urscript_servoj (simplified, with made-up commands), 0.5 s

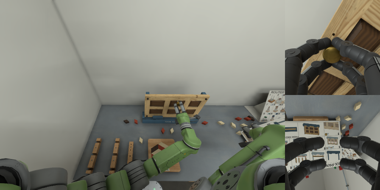R joints 57 -40 81 98 43 -127 -23, 296 -549 343, 30 -53 -79, 95 23 21, 20, tips 18 -18 131, 18 18 130, -18 18 131, -18 -18 130. L joints -65 15 28 54 -66 -75 134, 543 -251 305, 100 -2 0, 0 -50 -87, 0, tips 19 6 146, 18 -10 146, -18 -7 146, -18 6 145. Torso joints 841. Base. Head 0 45. Camera 113 -2 830, 71 0 -71, 0 -100 0
right: servoj([0.9978, -0.6958, 1.4130, 1.7149, 0.7461, -2.2124, -0.4044])
right: rq_move(215)
right: set_thumb([0.018, -0.018, 0.131])
right: set_index([0.018, 0.018, 0.130])
right: set_middle([-0.018, 0.018, 0.131])
right: set_ring([-0.018, -0.018, 0.130])
left: servoj([-1.1262, 0.2590, 0.4860, 0.9439, -1.1510, -1.3132, 2.3357])
left: rq_move(255)
left: set_thumb([0.019, 0.006, 0.146])
left: set_index([0.018, -0.010, 0.146])
left: set_middle([-0.018, -0.007, 0.146])
left: set_ring([-0.018, 0.006, 0.145])
set_torso([0.841])
set_base([0.000, 0.000, 0.0000])
set_head([-0.0011, 0.7848])

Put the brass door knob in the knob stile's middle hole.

right: servoj([0.9975, -0.6982, 1.4135, 1.7178, 0.7463, -2.2132, -0.4038])
right: rq_move(216)
right: set_thumb([0.018, -0.018, 0.130])
right: set_index([0.018, 0.017, 0.130])
right: set_middle([-0.018, 0.018, 0.130])
left: servoj([-1.1095, 0.3566, 0.4491, 0.8669, -1.1526, -1.3012, 2.3446])
left: rq_move(254)
left: set_thumb([0.018, -0.003, 0.142])
left: set_index([0.018, 0.004, 0.140])
left: set_middle([-0.018, 0.007, 0.139])
left: set_ring([-0.018, -0.008, 0.139])
set_base([0.000, 0.000, 0.0001])
